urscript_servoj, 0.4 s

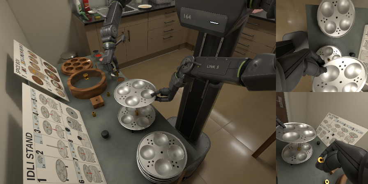R joints -1 79 -33 118 82 -25 10, 384 -261 184, -13 39 -91, 94 35 1, 6, tips 13 26 105, 13 52 105, 6 37 56, -8 36 50, -18 34 45. L joints 78 30 -125 126 21 -49 -114, 372 -14 176, 49 -80 -35, 14 -33 93, 0, tips 13 -34 104, 19 -45 105, 4 -43 104, -8 -32 49, -18 -35 43. Torso joints 920. Base. Camera 746 297 632, -50 -55 -67, -72 69 -2
servoj([-0.0200, 1.3867, -0.5697, 2.0632, 1.4311, -0.4329, 0.1803]) # right
rq_move(236) # right
set_thumb([0.013, 0.026, 0.105]) # right
set_index([0.013, 0.052, 0.105]) # right
set_middle([0.006, 0.037, 0.056]) # right
set_ring([-0.008, 0.036, 0.050]) # right
set_little([-0.018, 0.034, 0.045]) # right
servoj([1.3667, 0.5159, -2.1851, 2.1942, 0.3582, -0.8623, -1.9824]) # left
rq_move(255) # left
set_thumb([0.013, -0.034, 0.104]) # left
set_index([0.019, -0.045, 0.105]) # left
set_middle([0.004, -0.043, 0.104]) # left
set_ring([-0.008, -0.032, 0.049]) # left
set_little([-0.018, -0.035, 0.043]) # left
set_torso([0.920])
set_base([0.000, 0.000, 0.0000])

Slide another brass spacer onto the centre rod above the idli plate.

servoj([-0.0201, 1.3870, -0.5696, 2.0639, 1.4299, -0.4328, 0.1817]) # right
rq_move(255) # right
set_thumb([0.012, 0.030, 0.104]) # right
set_index([0.013, 0.047, 0.104]) # right
set_middle([0.005, 0.038, 0.056]) # right
set_ring([-0.008, 0.035, 0.050]) # right
servoj([1.3368, 0.5095, -2.1847, 2.1725, 0.3281, -0.8596, -1.9720]) # left
set_thumb([0.016, -0.066, 0.086]) # left
set_index([0.016, -0.029, 0.097]) # left
set_middle([0.004, -0.029, 0.096]) # left
set_ring([-0.008, -0.033, 0.049]) # left
